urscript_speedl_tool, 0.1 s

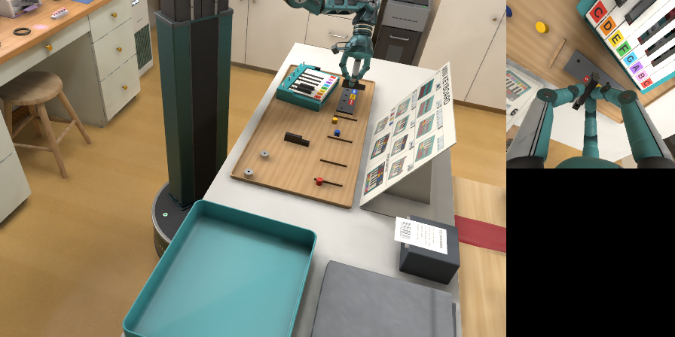R 385 691 1290, 1 100 -1, 17 0 99, 7, tips 0 -19 153, 7 4 149, -7 4 148. Base. Camera 1575, 5 65 76, 100 -7 0

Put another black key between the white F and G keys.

speedl(in_tool([0.020, 0.043, -0.002, -0.06, 0.00, 1.70]), a=5)
rq_move(255)
set_thumb([0.000, 0.000, 0.000])
set_index([0.000, 0.000, 0.000])
set_middle([0.000, 0.000, 0.000])
set_base([0.000, 0.000, 0.00])
